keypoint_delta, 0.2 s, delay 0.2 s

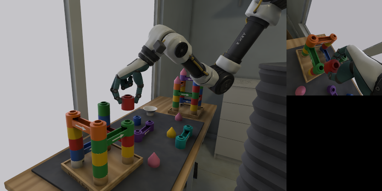R -47 162 529, -1 100 0, -100 -1 -2, 35, tips 14 22 124, 23 72 125, 7 73 125, -10 43 56, -22 41 51. Base. Camera 410, 1 27 96, 100 -2 0

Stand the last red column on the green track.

R500524484487499501517499502t501512498i499495499m500494499r500500500l501499500 B500500500
